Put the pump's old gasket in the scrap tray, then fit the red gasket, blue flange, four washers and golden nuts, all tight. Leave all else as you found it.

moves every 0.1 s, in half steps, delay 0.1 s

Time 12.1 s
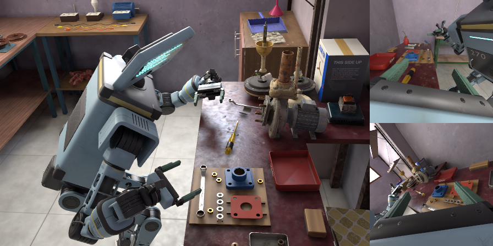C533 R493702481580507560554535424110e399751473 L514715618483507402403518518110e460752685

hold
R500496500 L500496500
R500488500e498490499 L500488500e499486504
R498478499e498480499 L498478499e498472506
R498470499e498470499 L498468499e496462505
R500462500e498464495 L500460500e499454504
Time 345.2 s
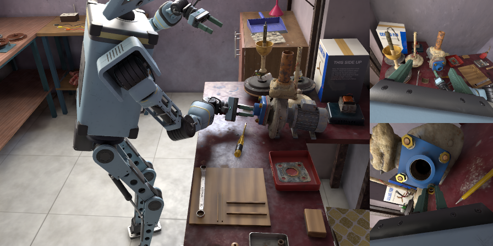C533 R570736627598515487481588456018e483712566 L530650677578539452448500415090e437669745

R503500499589516488500
R503500499568512491500
R501500498538508496500
hold
hold
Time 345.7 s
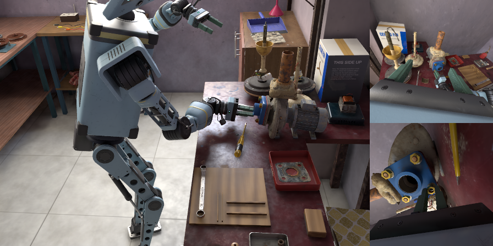C533 R570735627598515487487598517018e480714567 L530650677578539452448500415090e437669745

R501500498500500500500
hold
hold
R501502498480498503510
R501502498454492508509
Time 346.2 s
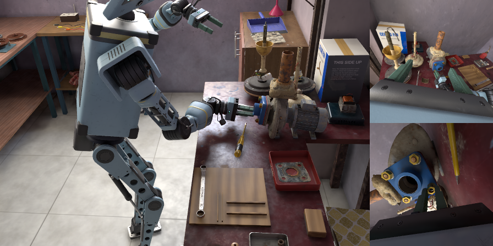C533 R570735627598515487487598516018e480713567 L530650677578539452448500415090e437669745

R501502498425488511500e519494490
R500500500402484513500
R500502500391484515500
R500502500390484517500
R498500499390482517500
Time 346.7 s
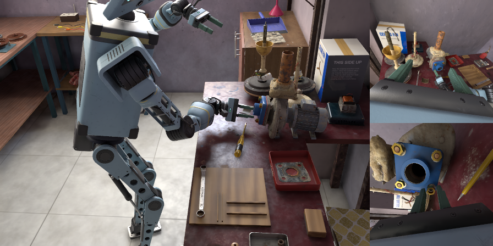C533 R571736626598515486480577439027e485711565 L530650677578539452448500415090e437669745

R499500497390482517500
R501500498391482515500e527486491
R501500498391484515500
R500500500390484517500
R500500500392482517500
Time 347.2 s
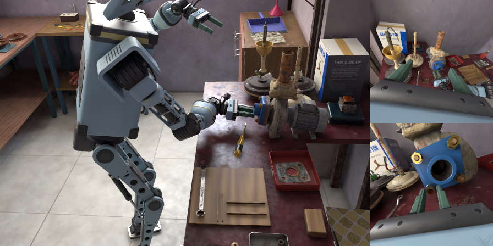C533 R570736626598515486488484402027e491708564 L530650677578539452448500415090e437669745

R501500498392482517500
R501498498391482515500
R501494503395482514500
R500498500404486514500
R500498500430490509500e521482502
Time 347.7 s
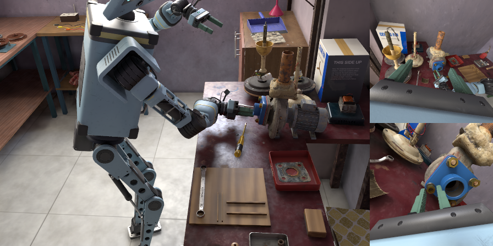C533 R570736626598515486509409460026e497704563 L530650677578539452448500415090e437669745

R501494503462494504488
R501494503504500500500
R503494503542506493500
R499500502574512488500
R499500502598514485500
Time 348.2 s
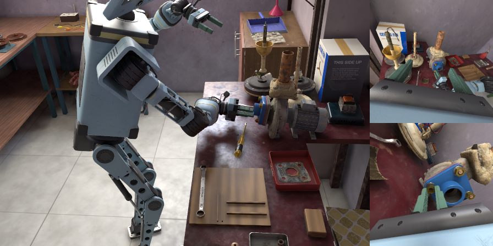C533 R570736625598515486509407463019e496704563 L530650677578539452448500415090e437669745

R499500502608516483495
R499500502610518483500
R500498500610518483500
R500498500610518483500
R500498500610518483500
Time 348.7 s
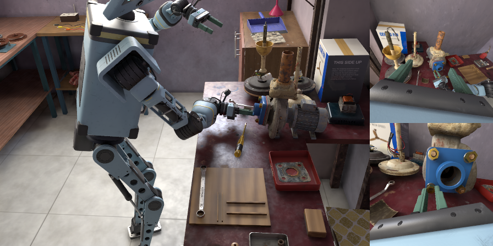C533 R570736626598515487490482402018e490709564 L530650677578539452448500415090e437669745

R501496498607518484500
R501496498609518485500
R501496498610520483500e484508507
R500496496608520483500
R500498496607520484500
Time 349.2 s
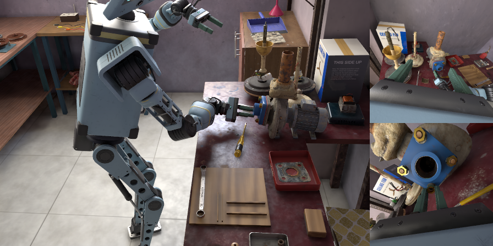C533 R571736627598515488480575437018e484712565 L530650677578539452448500415090e437669745

R500498494605520486500
R500498494598518487500
R498500493573514490500
R498500493539508494510
R498502493491500501509
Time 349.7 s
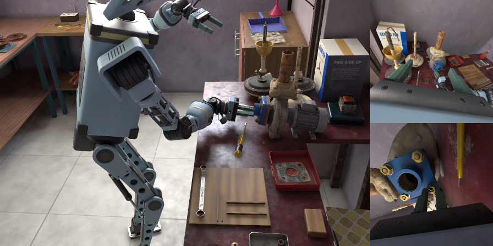C533 R571735626598515487488598516028e480714567 L530650677578539452448500415090e437669745

R498502499450494508500
R500502500418488513500
R499502502400484514500e523490492
R500502500393484516500
R501500498390484517500
